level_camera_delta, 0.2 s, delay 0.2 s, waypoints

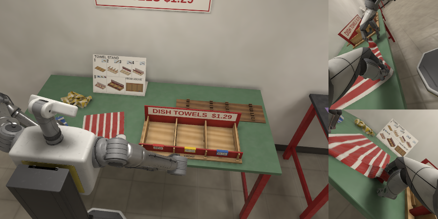R -265 1338 1031, -3 97 22, -13 -22 97, 35, tips 14 25 134, 26 76 135, 7 77 135, -11 43 71. L -505 1342 1010, 1 100 0, -99 1 -14, 0, tips 19 -51 133, 28 -55 136, 5 -40 129, -11 -46 61. Base. Camera 1363, 1 70 72, 100 -1 0

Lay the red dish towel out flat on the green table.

R500489484500500500499t500499500i500499500m500500500r500500500 L496492489500505500500t503472484i493520491m499503498r500500500 B500500500
